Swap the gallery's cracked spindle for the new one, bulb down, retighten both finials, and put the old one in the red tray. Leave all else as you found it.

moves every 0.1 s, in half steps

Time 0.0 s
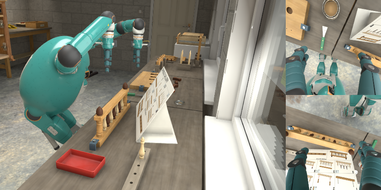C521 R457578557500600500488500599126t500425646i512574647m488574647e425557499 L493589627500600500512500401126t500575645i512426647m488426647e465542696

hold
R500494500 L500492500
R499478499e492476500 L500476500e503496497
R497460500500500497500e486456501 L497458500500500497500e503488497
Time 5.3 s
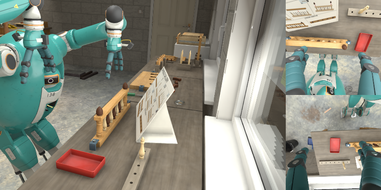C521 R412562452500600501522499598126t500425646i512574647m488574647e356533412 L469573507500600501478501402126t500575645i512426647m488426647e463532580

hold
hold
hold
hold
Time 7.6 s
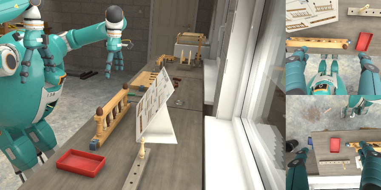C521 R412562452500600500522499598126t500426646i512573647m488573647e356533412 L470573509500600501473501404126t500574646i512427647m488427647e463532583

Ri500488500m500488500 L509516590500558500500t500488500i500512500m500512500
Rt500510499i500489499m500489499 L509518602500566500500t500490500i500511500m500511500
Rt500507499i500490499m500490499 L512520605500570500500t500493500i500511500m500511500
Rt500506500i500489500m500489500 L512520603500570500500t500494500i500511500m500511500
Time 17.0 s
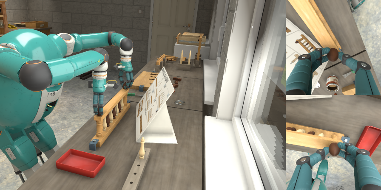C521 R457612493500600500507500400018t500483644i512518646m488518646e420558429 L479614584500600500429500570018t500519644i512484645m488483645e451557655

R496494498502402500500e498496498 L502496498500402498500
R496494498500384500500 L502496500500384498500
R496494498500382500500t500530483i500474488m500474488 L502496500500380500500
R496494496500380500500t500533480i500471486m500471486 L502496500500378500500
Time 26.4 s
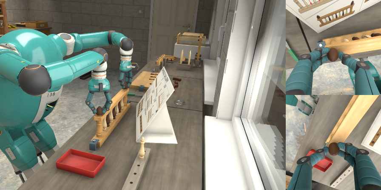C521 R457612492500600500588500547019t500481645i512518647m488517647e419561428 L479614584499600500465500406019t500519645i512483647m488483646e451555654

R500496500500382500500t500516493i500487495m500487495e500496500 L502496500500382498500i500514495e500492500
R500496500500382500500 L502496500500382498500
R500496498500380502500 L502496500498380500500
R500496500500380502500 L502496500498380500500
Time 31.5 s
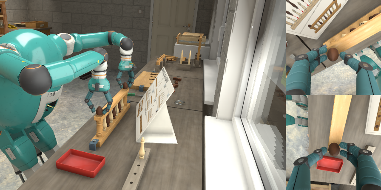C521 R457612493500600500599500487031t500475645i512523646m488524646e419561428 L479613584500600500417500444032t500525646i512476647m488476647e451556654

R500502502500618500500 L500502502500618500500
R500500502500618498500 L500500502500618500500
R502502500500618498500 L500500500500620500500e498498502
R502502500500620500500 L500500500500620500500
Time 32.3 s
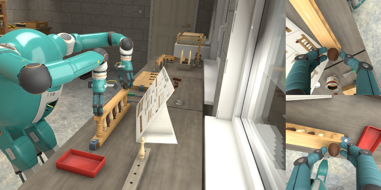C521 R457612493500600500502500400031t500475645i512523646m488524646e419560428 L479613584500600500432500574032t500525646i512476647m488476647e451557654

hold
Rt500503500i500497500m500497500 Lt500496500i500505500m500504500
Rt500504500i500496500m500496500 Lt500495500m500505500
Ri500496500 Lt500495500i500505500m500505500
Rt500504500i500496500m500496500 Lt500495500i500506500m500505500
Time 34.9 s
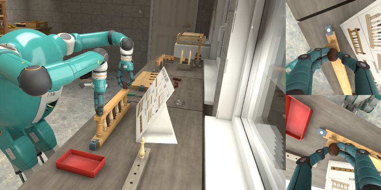C521 R458612492500600500475500597020t500481645i512517646m488518646e419562428 L479613584500600500583500445019t500519645i512482647m488483646e451555654

R500496500500382500500 L500496502500382500500
R500496502500382500500 L500496500500382500500
R500496502498382500500e502494502 L500496500500382500500e498490500
R500494500500380500500 L498496500500382500500
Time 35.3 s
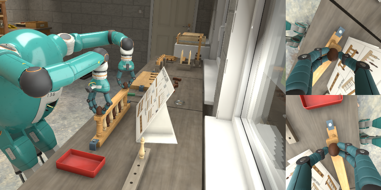C521 R458612493500600500405500531020t500481645i512517646m488518646e420563429 L479613584499600500592500540019t500518645i512482647m488482646e451554654

R500494500500380500500 L498494500500380498500
R498494500500382500500 L498494500500380498500
R498494502500390500500 L500494500498390500500
R500494500500432500500 L500494500498432500500
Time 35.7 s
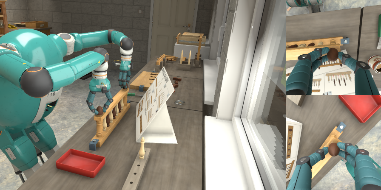C521 R458612493499600500415499447020t500481645i512517646m488518646e420563429 L479613584500600500529500596019t500519645i512482647m488483646e450553654

R500494500500476498500 L500496500500476500500
hold
R500496500500500500500
R500500500500500500500 L500500500
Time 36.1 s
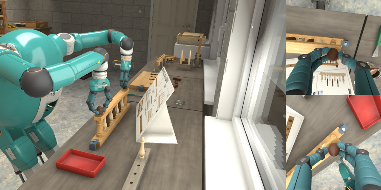C521 R458612493500600500421500439020t500481645i512517646m488518646e420564429 L479613584499600500518500598019t500519645i512482647m488483646e450553654

hold
hold
hold
R500500500 L500500500
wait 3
Rt500514495i500489496 Lt500485494
R500496500t500507498i500495498m500495498 L500496500t500493497i500506498m500505498
R500494500t500499500i500501500m500501500 L500494500t500501500i500499500m500499500
Rt500499500i500502500m500502500 Lt500502500i500498500m500498500
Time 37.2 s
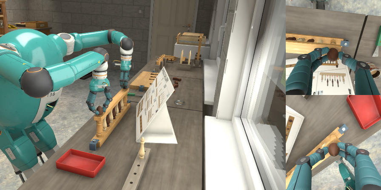C521 R458612493500600500421500439021t500480645i512518646m488519646e420564429 L479613584499600500518500598021t500520645i512481647m488482646e450553654

R500496500500508500500t500497500i500503500m500503500 L500496500500508498500t500502500i500497500m500497500
R500498498500550500500t500497500i500503500m500503500 L502498500500548498500t500503500i500497500m500497500
R500500498500594500500m500502500 L502500498502594500500t500504500i500496500m500496500
R500500498500614500500i500502500 L500500498502614500500i500497500
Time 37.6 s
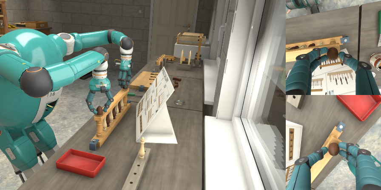C521 R458611493500600500404500471028t500477645i512522647m488523646e420564429 L479612584500600500552500585028t500523646i512477647m488478646e450554654

R500500498500618500500i500502500m500501500 L500500500500618500500
R500500500500618500500t500499500e498494498 L500500500500618500500e500498500
R498500500500618500500 L500500498502618500500
R498500498500618500500 L500500498502618500500
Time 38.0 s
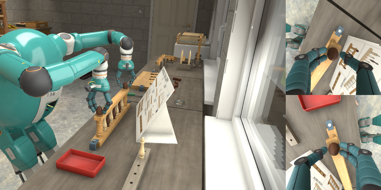C521 R458611492500600500417500556030t500476645i512523647m488523646e419563429 L479612584500600500599500513032t500525646i512476647m488476647e451554654

R498502498500618500500 L500502500500618500500
R500500500500618500500 L500500500500618500500
R500500500500618500500e500494500 L500500498500618500500
R498500500500620500500 L500500498502620500500e502498498
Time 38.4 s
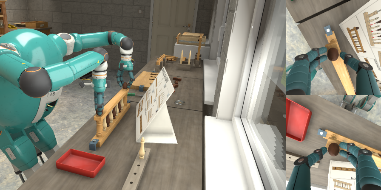C521 R457611492500600500491500600031t500475645i512523647m488523646e419563428 L479613584500600500573500432032t500525646i512476647m488476647e451556654

R498500500500620500500 L500500498502620500500
R498500500500618500500 L498500498500618500500
R498500500500618500500 L498500500500618500500
R500500502500618500500 L500500502500618500500
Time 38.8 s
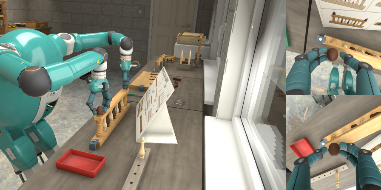C521 R457611492500600500564500577031t500475645i512523647m488523646e419563428 L479613583500600500503500400032t500525646i512476647m488476647e451556654

R500500502500618500500e502494500 L498500502500618500500e498498498
R500500500500618500500 L498500500502618500500
R500500500500618500500 L498500500502618500500
R500500502500618500500 L500500500500618500500
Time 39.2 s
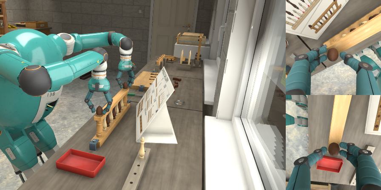C521 R457611492500600500599500487031t500475645i512523647m488523646e419562428 L479613584500600500418500443032t500525646i512476647m488476647e451557654

R500500502500620500500 L500500502500620502500
R500500502500620500500e500492500 L500500502500620500500e498498502
R500502500500618500500 L500500500500618500500
R500500500500618500500 L500500502502618500500
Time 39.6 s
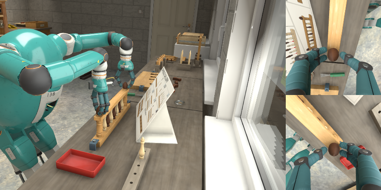C521 R457612493500600500561500421031t500475645i512523647m488523646e419561428 L479613584500600500402500518032t500525646i512476647m488476647e451557654

R502500500500610500500 L500502502502610500500
R502500502500568500500 L500500500500568500500
R500500500500524500500 L500500500500524500500
R500500500
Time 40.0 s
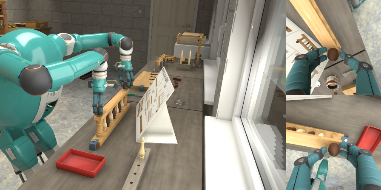C521 R457612493500600500502500400031t500475645i512523647m488523646e419562428 L479613584500600500432500573032t500525646i512476647m488476647e451558654

hold
Rt500504500i500496500m500496500 Lt500495500i500505500m500504500
Rt500505500i500495500 Lt500494500i500506500m500505500
Ri500495500m500495500 Li500506500
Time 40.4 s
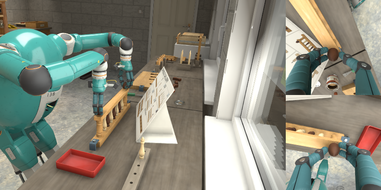C521 R457612493500600500502500400024t500478645i512520647m488520646e420562428 L479613584500600500432500573025t500521646i512480647m488480647e451558654

Rt500499500i500495500m500495500 Lt500499500i500506500m500505500
Rt500499500i500499500m500495500 Li500501499m500505500
Rt500505499i500497499m500498499 Li500501499m500505500
Rt500512497i500494498m500495498 Lt500494498i500505498m500502499
Rt500517494i500489496m500491496 Lt500488496i500509498m500505498
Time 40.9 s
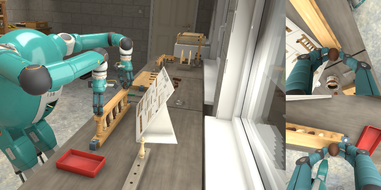C521 R457612493500600500502500400023t500479646i512519647m488518647e420562428 L479613584500600500432500573023t500522646i512481647m488483647e451558654

R500500500500492500500t500517494i500488496m500489496 L500500500500492500500t500486495i500511497m500507497
R498500498500450500500i500487496m500488496 L500500500500450500500m500508497e500492500
R498498498500406500500t500516494 L498498498498406500500
R498498498500386500500e498496498 L498498498498386500500
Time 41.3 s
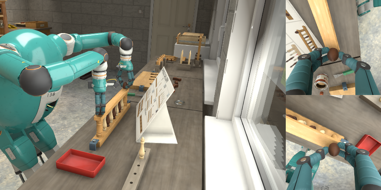C521 R457612493500600500538500407020t500481645i512518647m488518646e420562428 L479613584500600500410500544021t500520645i512482647m488483646e451557654

R498498498500382500500 L500498498500382500500t500487495m500508497
R498498498500380500500 L500498498500380500500t500486495i500512496m500509497
R500498498500380500500 L500498498500380500500
R500498498500382500500 L500498498498382500500t500485494i500513496m500510496
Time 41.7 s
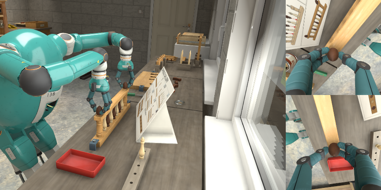C521 R457612493500600500592500461020t500481645i512518647m488518646e419562428 L478613584500600500405500468020t500520645i512482647m488483646e451557654

R500498498500382500500 L500498498498382500500e500490498
R500498500500382500500 L502498498500382500500t500485494
R500498500500382500500e500496500 L502498498500382500500t500484494i500514495m500511496
R500498500500382500500 L502496498500382498500
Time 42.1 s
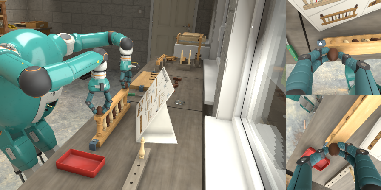C521 R457612492500600500583500556020t500481645i512518647m488518646e419562428 L479613584500600500476500403020t500519645i512482647m488483646e451556654

R500498500500380500500 L502496498500382498500
R500498500500380500500 L502496500498382500500
R500496500500382500500 L502496500498380500500
R500496500500382500500 L502496500500380500500
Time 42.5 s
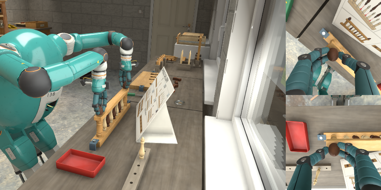C521 R457611492500600500508500600020t500481645i512518647m488518646e419563428 L479613584500600500560500420020t500519645i512482647m488483646e451556654

R500496502500382500500e502494502 L502496500500382498500e500490500
R500496502500382500500 L500496500500382498500
R500496502500380500500 L500496502498382498500
R500496502498380500500 L500496502498382500500
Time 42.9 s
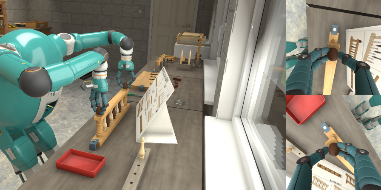C521 R458611492500600500428500569020t500480645i512518647m488518646e419563428 L479613584500600500600500496020t500519645i512482647m488483646e451555654

R498496500500382500500 L500496500500380500500
R498496500500382500500 L500496500500380500500e500488498
R498496500500382500500 L498496500500382498500
R498496500500382500500 L498496500500382498500
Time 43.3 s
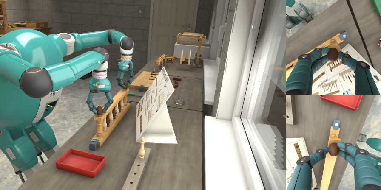C521 R458611493500600500401500487020t500480646i512518647m488518646e420564429 L479613584500600500565500576020t500519646i512482647m488483646e451553654

R498496500500390500500e500494500 L498496500498390500500
R498496500500430500500 L498496500498430500500
hold
R500496500500496500500
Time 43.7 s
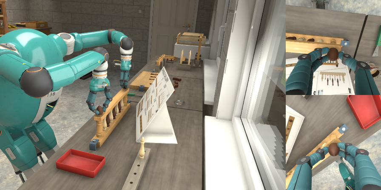C521 R458611493500600500421500439020t500480646i512518647m488518646e420563429 L479613584500600500518500598020t500520646i512482647m488483646e450553654

hold
hold
L498500500
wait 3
Rt500514495i500489496m500490497 L500496500t500486495i500512496m500509497
Rt500506498i500495499m500496499 Lt500494498i500505499m500504499
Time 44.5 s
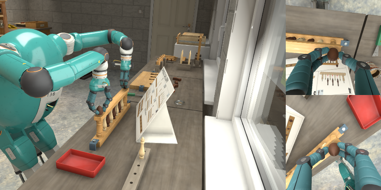C521 R458611493500600500421500438020t500480646i512518647m488518647e420563429 L479613584500600500519500598020t500520646i512482647m488483646e450553654

Rt500499500i500501500m500501500 Lt500501500i500499500m500499500
R498496498500508500500t500498500i500502500m500502500 L500496500500508500500t500502500i500498500m500498500
R498498500500550500500t500497500i500503500m500503500 L500496500502548500500t500503500i500497500m500497500
R500500500500594500500t500497500i500504500m500504500 L500498500502594500500t500503500i500496500m500496500
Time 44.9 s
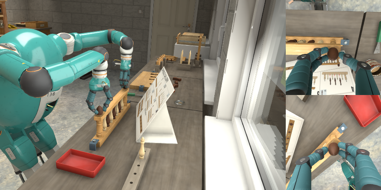C521 R457611493500600500412500452025t500478646i512520647m488520647e420563429 L479612584500600500533500594026t500522646i512479647m488481647e450553654

R500502500500614500500t500497500 L500502500500614500500t500504500m500495500
R500500500500618500500i500503500 L500502502500618500500t500502500
R500500500500618500500e500494500 L500500500502618500500m500498500e500498500
R500500498500618500500i500501499 L502500500502618500500i500500499
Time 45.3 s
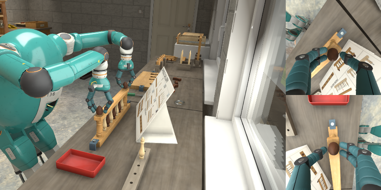C521 R458611493500600500407500536032t500475646i512524647m488524647e420563429 L479612584500600500594500535032t500525646i512476647m488476647e450554654

R500500498500620500500 L502500498500618500500i500500499
R500502500500620500500 L500502498500618500500
R500500500500618500500 L500500500500618500500
R498500500500618500500e500492500 L500500500500618500500
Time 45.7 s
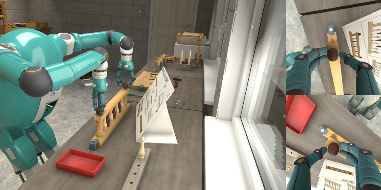C521 R458611493500600500470500595032t500475646i512524646m488524647e420563429 L479612584500600500586500449032t500525646i512476646m488476647e451555654

R498500500500618500500 L500500498502620500500
R498500500500618500500 L498500498502618500500e502498498
R498500500500618500500 L498500500500618500500
R498500500500618500500 L498500500500618500500
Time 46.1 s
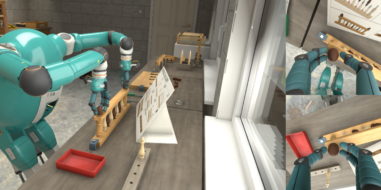C521 R457611492500600500555500583032t500475646i512524646m488524647e419562428 L479613584500600500514500401032t500525646i512476646m488476647e451556654

R498500500500618500500 L498500500500618500500
R500500500500618500500e500494500 L500500500500618500500
R500500502500618500500 L500502500502618500500
R500500502500618500500 L498500500502618500500e500496500
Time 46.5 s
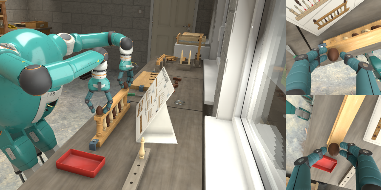C521 R457611493500600500600500509032t500475646i512524646m488524647e419562429 L479613584500600500432500427032t500525646i512476646m488476647e451557654

R500502502500618500500 L498500502500620500500
R500500502500620500500 L500500502500620500500
R500500502500620500500 L500502502500618502500
R502500500500618500500e500492500 L500500500502618502500
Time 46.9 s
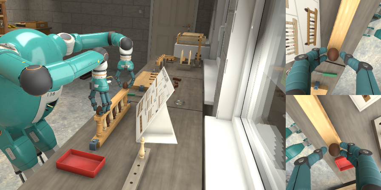C521 R457611493500600500569500428032t500475646i512524646m488524647e420562429 L479613584500600500400500507032t500525646i512476646m488476647e451557654

R502500500500618500500 L500500500502618500500
R502500500500610500500 L500500502500610500500
R500500500500568500500 L500500502500568500500e498496502
R500500500500524500500 L500500500500524500500
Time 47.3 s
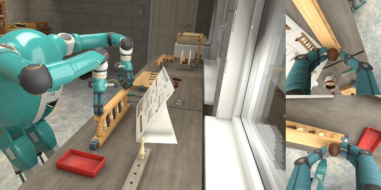C521 R457611493500600500503500400032t500475646i512524646m488524647e420561429 L479613585500600500431500572032t500525646i512476646m488476647e451557655

hold
L500500500
Rt500505499i500496500m500495499 L500500500500500500500t500495499i500504500m500504500
Rt500506499i500495500m500494499 Lt500494499i500505500m500505500
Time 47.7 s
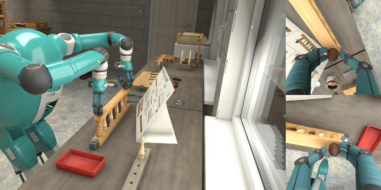C521 R457611493500600500502500400028t500477646i512523646m488522647e420561429 L479613584500600500432500574028t500523646i512478646m488478647e451557654

Rt500506500 Lt500494500m500505500
Rt500505500i500495500m500496500 Lt500495500i500505500m500505500
Rt500502500i500498500m500499500 Lt500501500i500501500m500502500
Rt500508497i500494498m500494498 Lt500494498i500504499m500505499
Rt500513494i500489496m500490496 Lt500488495i500509497m500509497
Rt500515494i500488496m500488496 L500500500500498500500t500483493i500512495m500513495
